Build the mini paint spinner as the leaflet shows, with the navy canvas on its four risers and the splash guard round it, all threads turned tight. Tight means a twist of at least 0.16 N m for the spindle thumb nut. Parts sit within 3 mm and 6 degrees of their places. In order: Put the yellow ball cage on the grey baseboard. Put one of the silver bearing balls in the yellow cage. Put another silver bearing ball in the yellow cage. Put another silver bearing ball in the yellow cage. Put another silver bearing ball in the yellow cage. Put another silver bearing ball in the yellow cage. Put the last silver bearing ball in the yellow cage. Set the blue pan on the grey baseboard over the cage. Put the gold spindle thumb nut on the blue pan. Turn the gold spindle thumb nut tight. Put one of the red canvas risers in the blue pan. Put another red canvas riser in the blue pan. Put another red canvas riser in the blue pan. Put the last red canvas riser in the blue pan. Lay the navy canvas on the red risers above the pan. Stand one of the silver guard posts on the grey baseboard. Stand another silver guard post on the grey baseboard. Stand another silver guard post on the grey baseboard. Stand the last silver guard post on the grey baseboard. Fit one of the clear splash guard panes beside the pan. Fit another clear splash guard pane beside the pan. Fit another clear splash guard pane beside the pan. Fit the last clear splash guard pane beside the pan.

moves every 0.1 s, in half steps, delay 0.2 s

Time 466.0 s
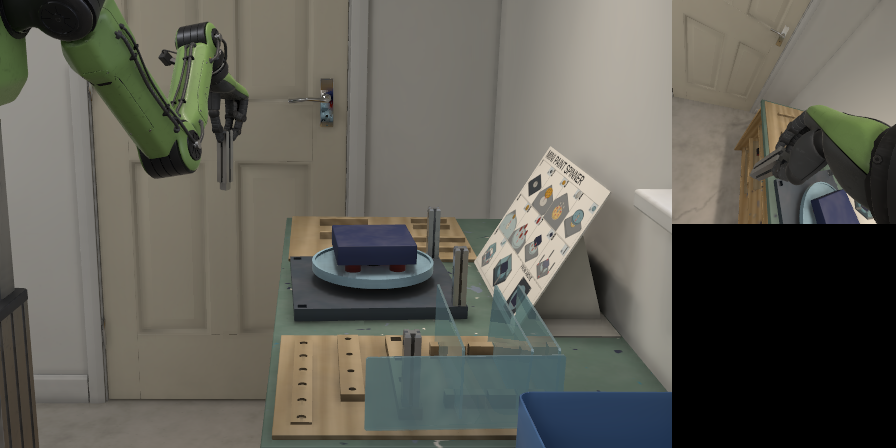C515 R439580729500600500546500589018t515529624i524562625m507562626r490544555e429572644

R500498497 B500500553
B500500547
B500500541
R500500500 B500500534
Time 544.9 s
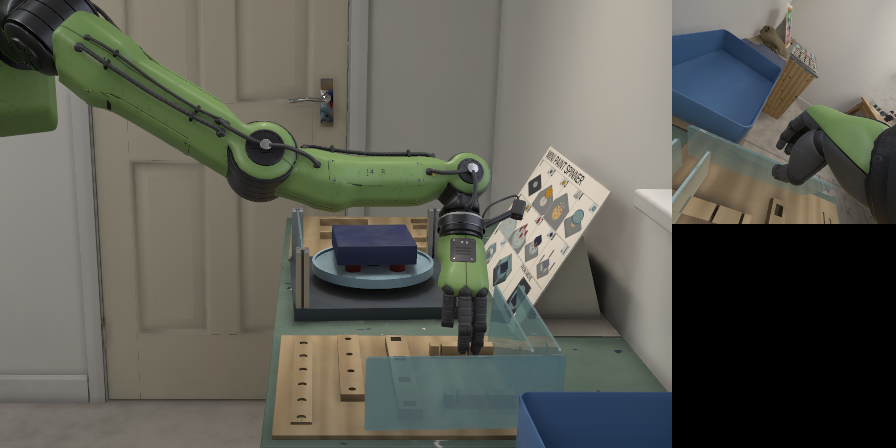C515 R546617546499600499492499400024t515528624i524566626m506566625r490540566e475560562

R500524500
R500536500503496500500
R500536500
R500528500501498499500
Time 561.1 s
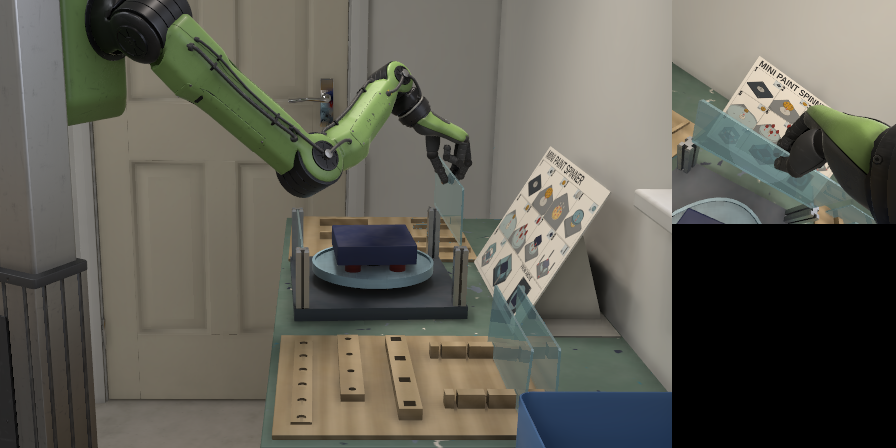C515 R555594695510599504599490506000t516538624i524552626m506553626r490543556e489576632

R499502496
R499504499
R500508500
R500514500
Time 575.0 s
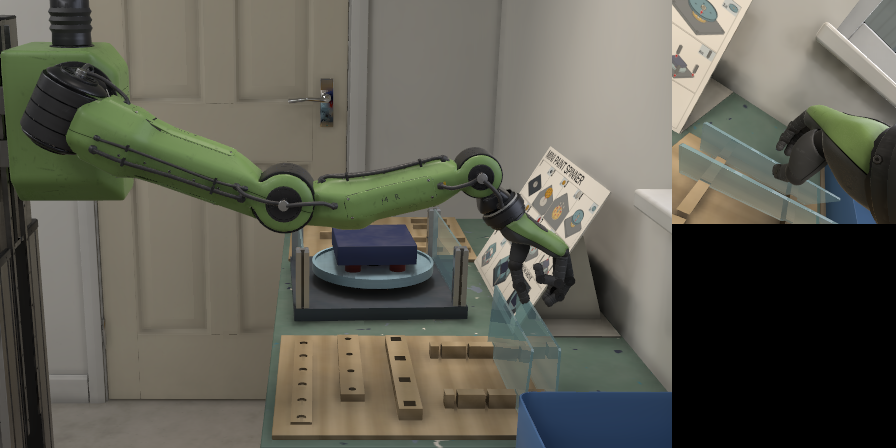C515 R578617590500600500600500499019t515530624i523563625m506563625r490540566e482578585

Rt500502500m500498500
Rt501505499i500497499m500497499r500500498
Rt501510497i500495498m500495498r500500497
Rt500499501i500501501m500501501r500500501
hold
Ri500503501
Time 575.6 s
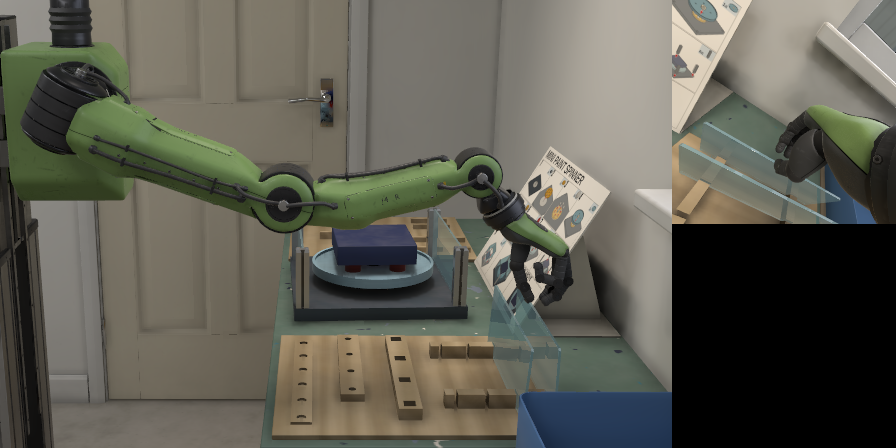C515 R578617590500600500600500499006t516538622i523558624m506559624r490540563e482578585

Rm500501500
hold
R499504496500502500500
R499510484
R500522482500502500500
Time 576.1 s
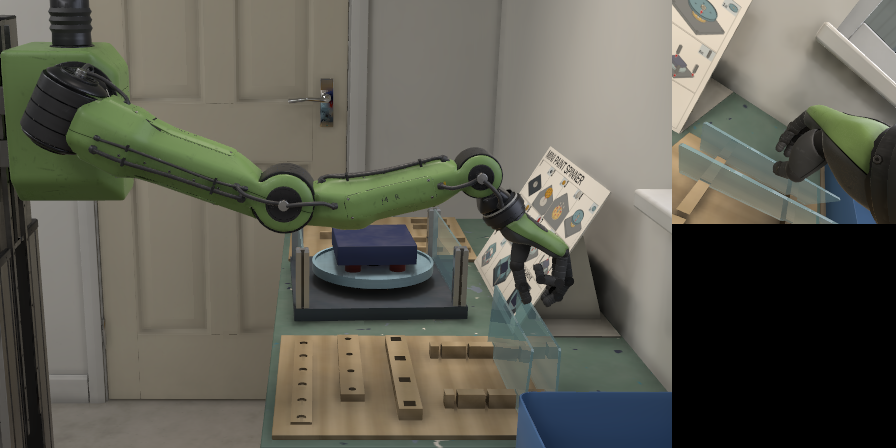C515 R578617590500600500600500499015t515532625i523562625m506562625r490540566e482578585

R499534490500502500500
R499538499
R500534500
R500524500
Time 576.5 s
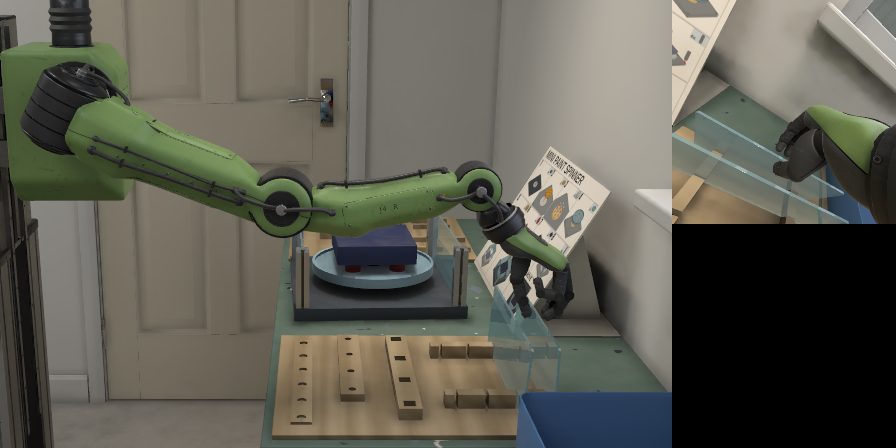C515 R578622587500600500600500497015t515532625i523562625m506562625r490540566e481579584

hold
hold
hold
hold
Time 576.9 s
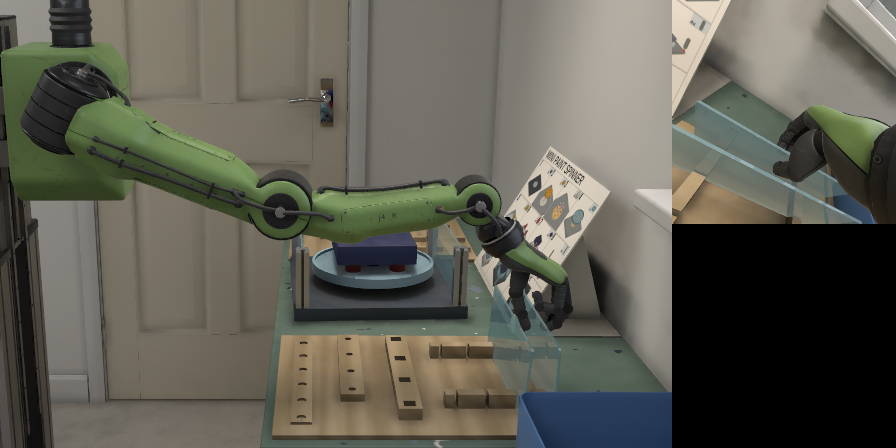C515 R578627587500600500600500497015t515532625i523562625m506562625r490540566e481580584

Rt500505500i500497500m500496500
Rt500506500i500496500m500495500
Rt500506500i500496500m500495500
Rt500505500i500495500m500495500
Rt500505500i500496500m500495500
Rt500505500i500495500m500495500
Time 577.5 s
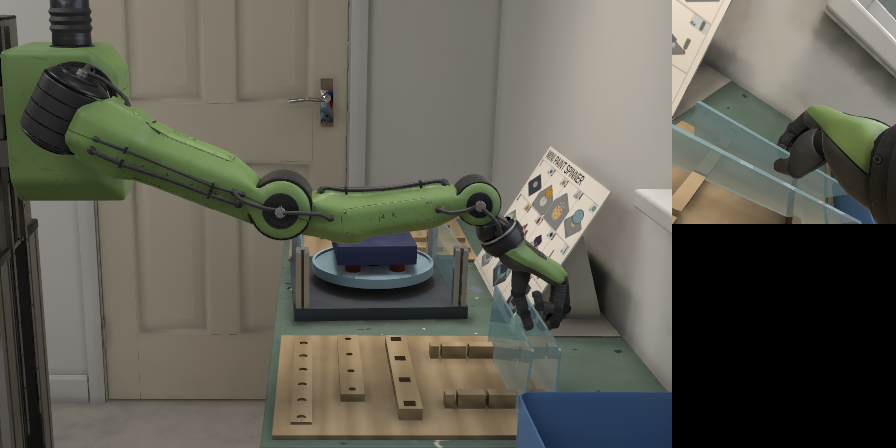C515 R578626587500600500600500497007t515536625i523559625m506558625r490540566e481580584

Rt500500499i500495500m500500499
Rt500506498i500499499m499497498
Rt501511497i499498499m499495498r500500498
Rt501515495i499497498m499494498r500500497
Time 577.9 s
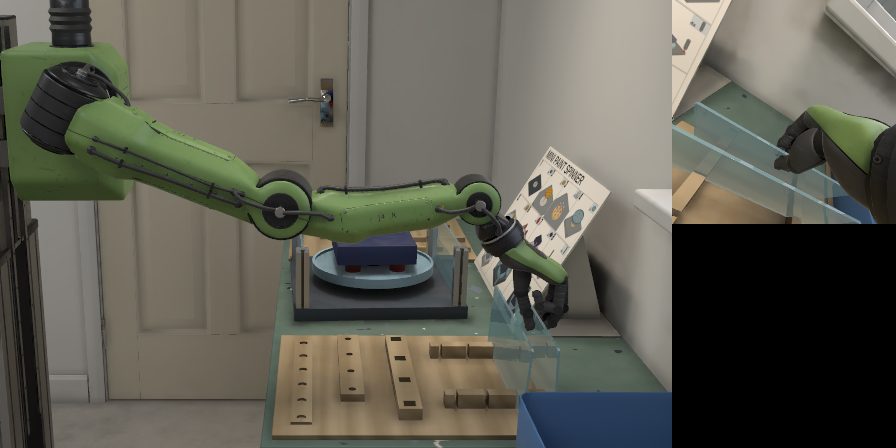C515 R578626587500600500600500497001t515538626i524554626m507555626r490540566e481580584

Rt501514495i499495498m500493497
Rr500500497
Rr500500497
hold
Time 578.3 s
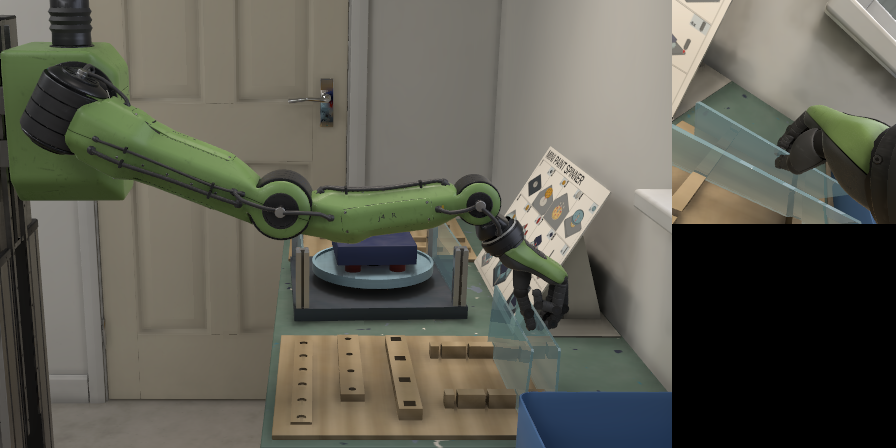C515 R578626587500600500600500497000t515540625i524555625m506555626r490541564e481580584

Rr500500497
hold
R500494500e500492500
R500482500r500501497e500480500
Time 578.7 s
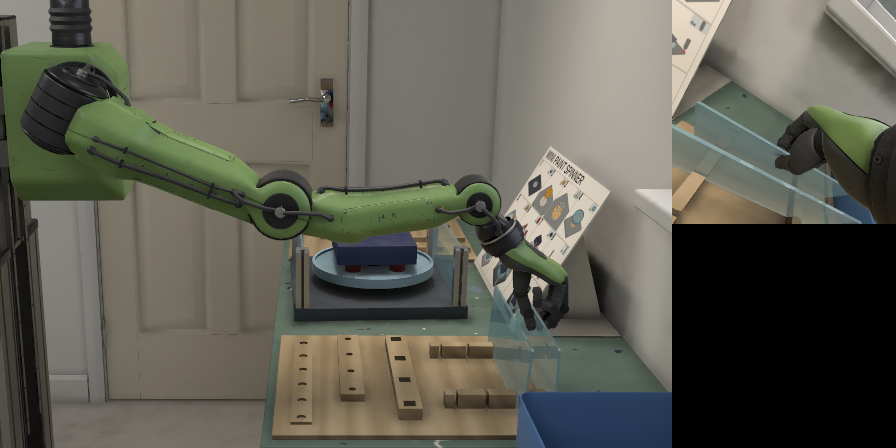C515 R578626587500600500600500497000t515540625i524554625m507555626r490541560e481580584

R501466501e500466500
R499454501e500460500
R499444501r500501499e500456500
R500442500e500454500
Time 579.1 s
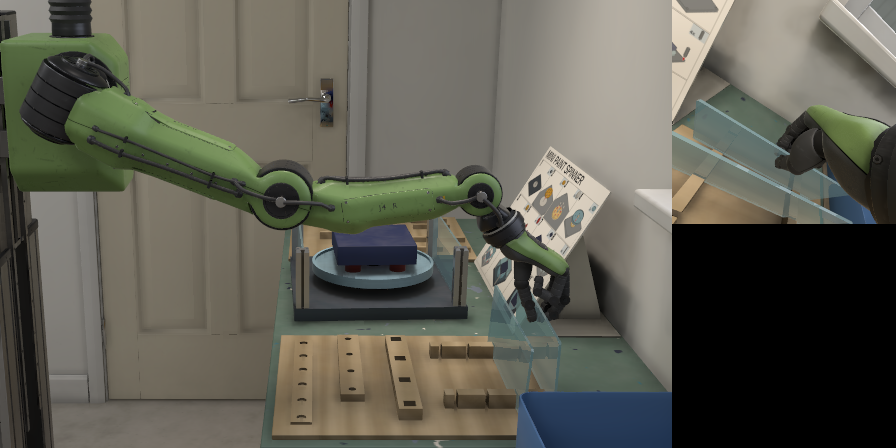C515 R578622587500600500600500497000t515540625i524554625m507555626r490542557e481576584

R500450500e500456500
R500458500e500458500
R500462500e500460500
R500460500e500460500
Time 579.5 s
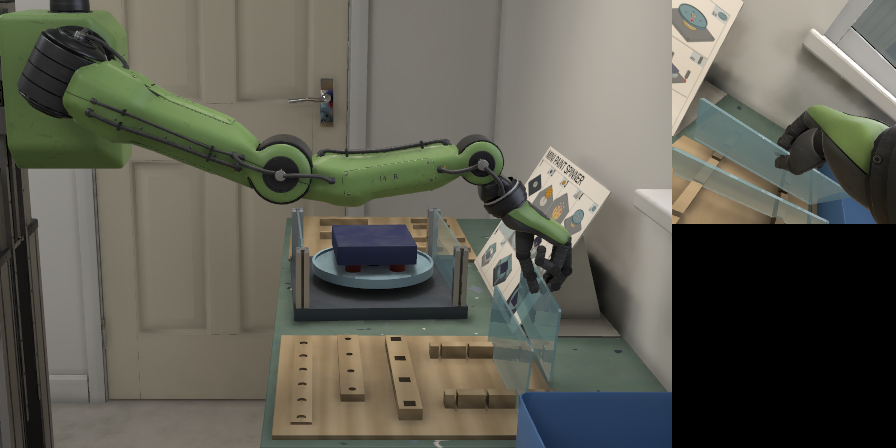C515 R578611587500600500600500497000t515540625i524555625m507555626r490542556e481567584

R499458501e500460500
R499458501e500458500
R500456500e500458500
R500460500e500460500
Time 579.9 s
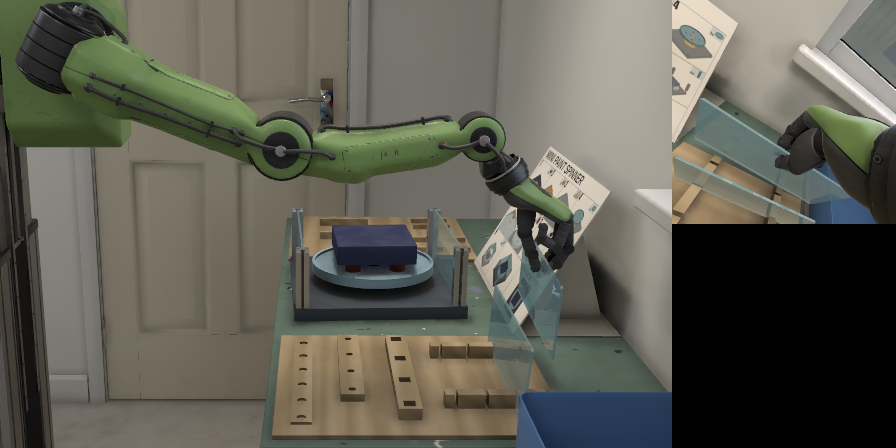C515 R578603587500600500600500497000t515540625i524555625m507555626r490542556e481558584

R500460500e500460500
R500460500e500460500
R499464501e500462500
R499476501e499466501
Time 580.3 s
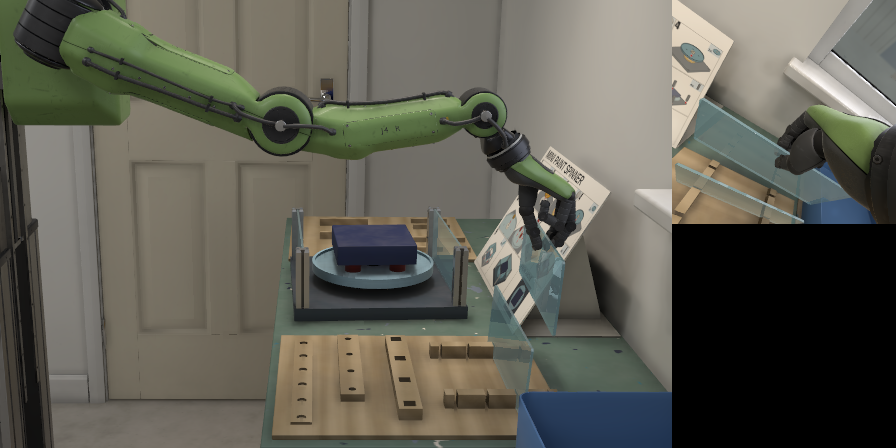C515 R578594587500600500600500497000t515540625i524555625m507555626r490542556e481549584

R500490500
R500498500
hold
hold
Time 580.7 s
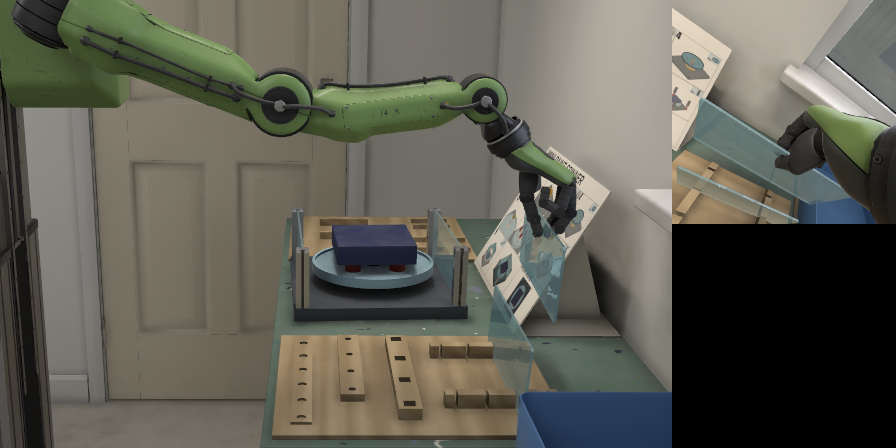C515 R578589587500600500600500497000t515540625i524555625m507555626r490542556e481542584

hold
R493496501
R483498502
R469502501
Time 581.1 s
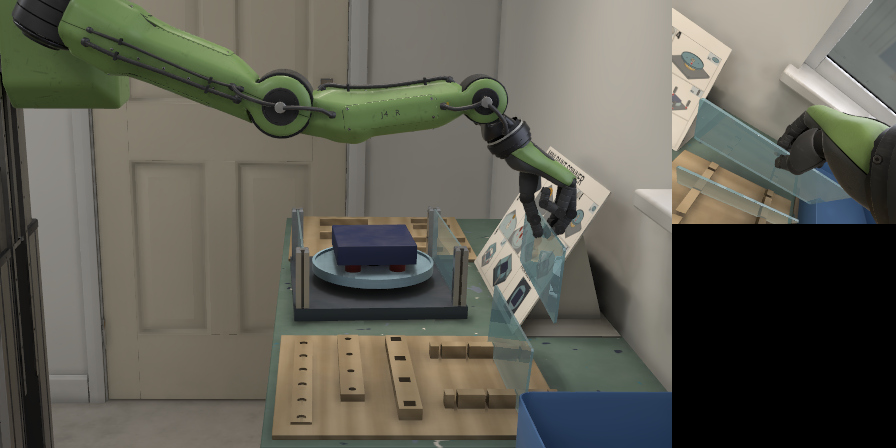C515 R578589587500600500600500497000t515540625i524555625m507555626r490542556e481543584

R457500503
R445500504t502512496i498494498r500501500
R433500506
R422502505
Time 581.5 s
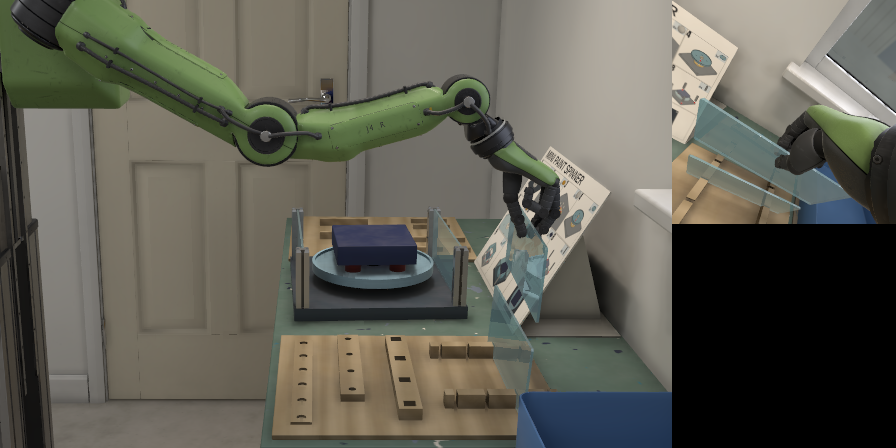C515 R571589588500600499600500497000t515540625i524555625m507555626r490542556e476553584

R416502505
R410502505
R405502507
R402504507
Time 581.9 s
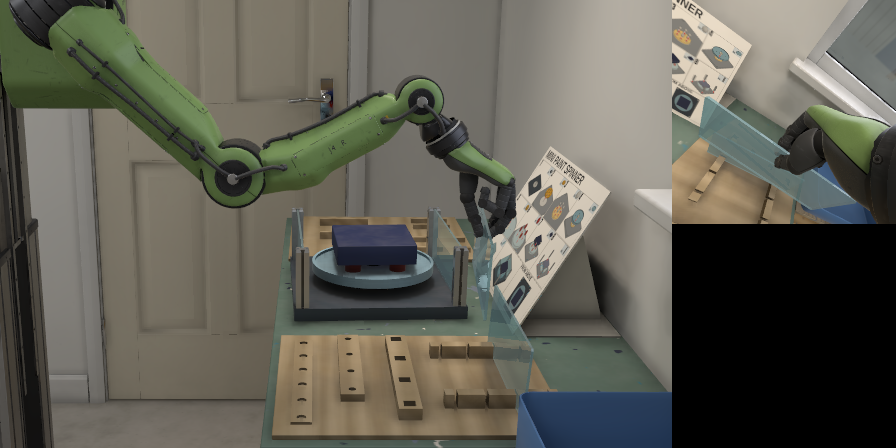C515 R556590588501600499600499497000t516540625i523555626m507554626r490543556e464568583

R402504507
R406504509501498501500
R415502506
R435502505500498503500
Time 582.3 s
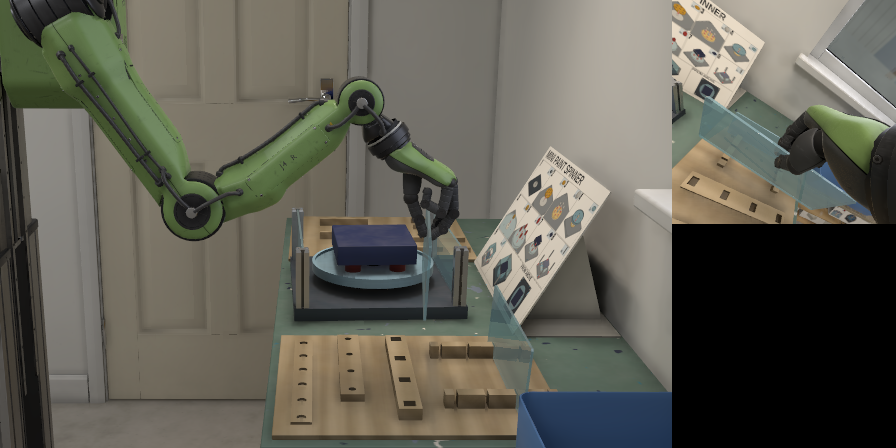C515 R533591590501600500600499497000t516540625i523555626m507554626r490543556e449581583

R456502504
R479500503
hold
hold
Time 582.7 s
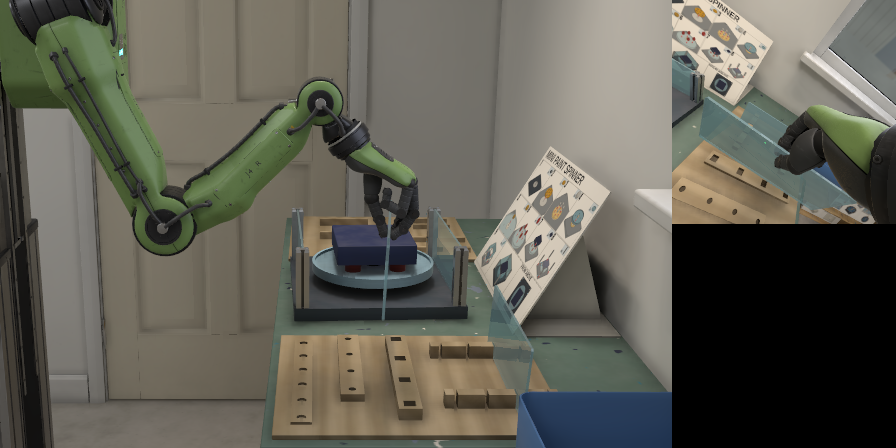C515 R520591591500600500600500498000t516540625i523555626m507554626r490543556e438587583

Rt500512496i499493497
hold
R500490500e499488501
R500472500e497472500
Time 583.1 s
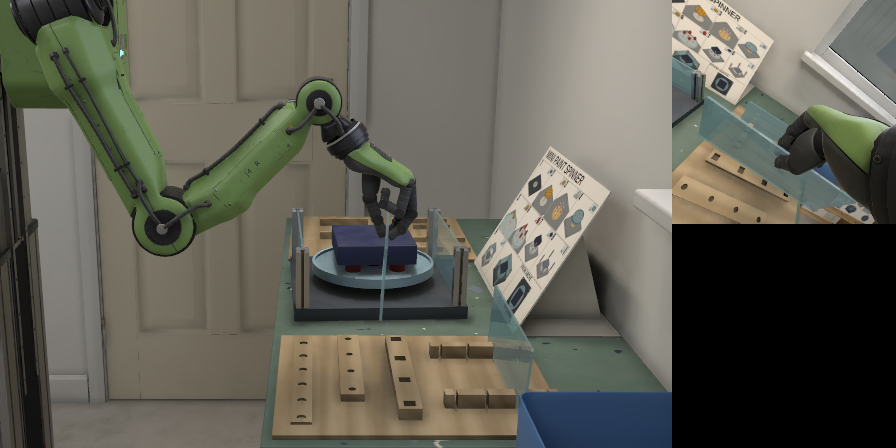C515 R520591591500600500600500498000t516540625i523555625m507554626r490543556e438587583

R500458500e500460500
R499452501e503458500
R499454501e501458501
R500464500e496462501
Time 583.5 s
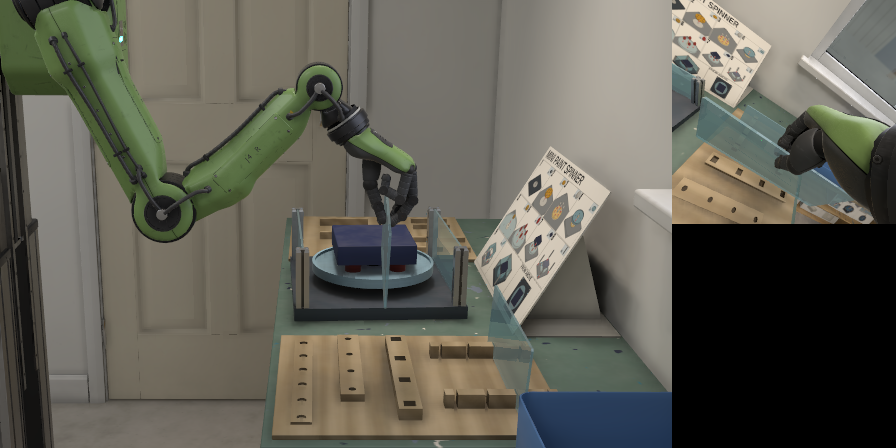C515 R520585591500600500600500498000t515540625i524554625m507554626r490543556e438582583

R500482500e494478500
hold
hold
hold
